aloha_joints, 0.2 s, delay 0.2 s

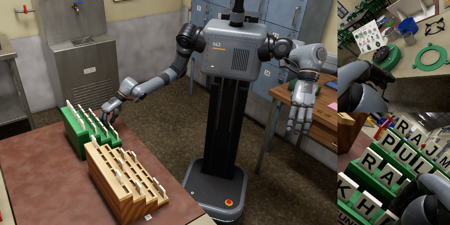R joints -30 17 19 120 6 -48 27, 378 -534 67, 20 -12 -97, 79 -56 23, 3, tips 16 36 123, 24 56 124, 6 55 124, -14 43 57. L joints 27 82 -7 133 69 -84 51, 519 277 380, 0 0 -100, -100 0 0, 96, tips 17 13 122, 29 -106 123, 6 -107 125, -18 -107 121. Torso joints 712. Camera 1431 130 954, -79 -26 -56, -32 95 1
[0.467, 1.432, -0.121, 2.314, 1.212, -1.473, 0.890, 1.00, 0.017, 0.013, 0.122, 0.029, -0.106, 0.123, 0.006, -0.107, 0.125, -0.018, -0.107, 0.121, -0.529, 0.289, 0.326, 2.088, 0.108, -0.840, 0.465, 0.03, 0.016, 0.036, 0.123, 0.024, 0.056, 0.124, 0.006, 0.055, 0.124, -0.014, 0.043, 0.057, 0.712]

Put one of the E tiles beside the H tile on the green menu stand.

[0.466, 1.432, -0.122, 2.315, 1.211, -1.472, 0.891, 1.00, 0.017, 0.013, 0.122, 0.029, -0.106, 0.123, 0.006, -0.107, 0.125, -0.018, -0.107, 0.121, -0.528, 0.288, 0.324, 2.084, 0.106, -0.837, 0.466, 0.11, 0.016, 0.032, 0.123, 0.024, 0.061, 0.124, 0.006, 0.061, 0.124, -0.014, 0.041, 0.057, 0.712]
